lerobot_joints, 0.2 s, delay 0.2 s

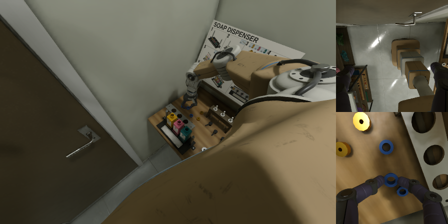R joints 65 44 -114 49 -45 10 42, 379 -495 892, 0 0 -100, 47 88 0, 19, tips 0 -20 145, 0 16 145. L joints 152 10 -138 83 -72 63 -124, 394 227 1414, 0 0 -100, 0 -100 0, 126, tips 0 75 146, 0 -74 147. Torso joints 725. Base. Head -40 55. Camera 71 -49 1584, 44 -37 -82, -64 -77 0
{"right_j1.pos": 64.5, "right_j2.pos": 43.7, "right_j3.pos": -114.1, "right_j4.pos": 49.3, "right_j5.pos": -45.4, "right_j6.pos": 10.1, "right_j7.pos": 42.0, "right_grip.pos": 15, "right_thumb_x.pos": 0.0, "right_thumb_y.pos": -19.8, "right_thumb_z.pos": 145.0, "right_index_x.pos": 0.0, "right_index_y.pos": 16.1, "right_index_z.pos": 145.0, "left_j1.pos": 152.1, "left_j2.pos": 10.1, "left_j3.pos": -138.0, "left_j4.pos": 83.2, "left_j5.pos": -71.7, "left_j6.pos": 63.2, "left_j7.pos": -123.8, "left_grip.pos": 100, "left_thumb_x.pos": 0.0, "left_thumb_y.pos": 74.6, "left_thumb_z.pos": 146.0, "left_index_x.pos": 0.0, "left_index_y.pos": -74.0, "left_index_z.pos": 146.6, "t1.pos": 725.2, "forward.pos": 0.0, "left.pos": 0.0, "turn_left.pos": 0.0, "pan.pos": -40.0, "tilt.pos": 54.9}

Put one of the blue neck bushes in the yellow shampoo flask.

{"right_j1.pos": 76.9, "right_j2.pos": 50.0, "right_j3.pos": -116.9, "right_j4.pos": 74.0, "right_j5.pos": -52.0, "right_j6.pos": 1.3, "right_j7.pos": 38.0, "right_grip.pos": 3, "right_thumb_x.pos": 0.0, "right_thumb_y.pos": -11.8, "right_thumb_z.pos": 142.5, "right_index_x.pos": 0.0, "right_index_y.pos": 5.0, "right_index_z.pos": 141.0, "left_j1.pos": 151.9, "left_j2.pos": 10.3, "left_j3.pos": -137.9, "left_j4.pos": 83.4, "left_j5.pos": -71.6, "left_j6.pos": 62.9, "left_j7.pos": -123.7, "left_grip.pos": 100, "left_thumb_x.pos": 0.0, "left_thumb_y.pos": 74.6, "left_thumb_z.pos": 146.0, "left_index_x.pos": 0.0, "left_index_y.pos": -74.0, "left_index_z.pos": 146.6, "t1.pos": 726.3, "forward.pos": 0.1, "left.pos": 0.0, "turn_left.pos": 0.0, "pan.pos": -39.9, "tilt.pos": 54.9}
